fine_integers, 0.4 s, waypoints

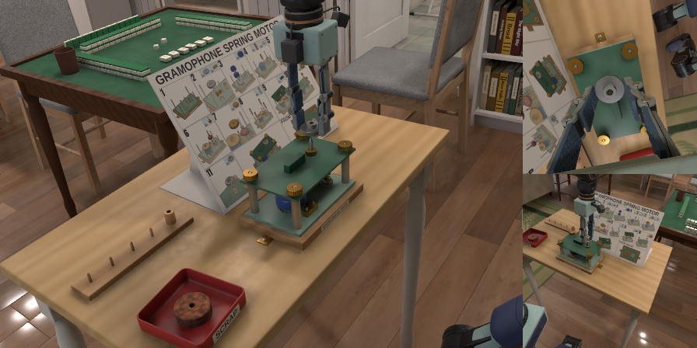R 469 -137 171, -1 -1 -100, -96 28 1, 43. Camera 189 698 611, 36 -77 -53, -92 -37 -10
46915,-13708,17109,18808,-24949,41,4291

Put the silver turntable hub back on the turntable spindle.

47273,-13378,16412,18849,-25005,59,3529
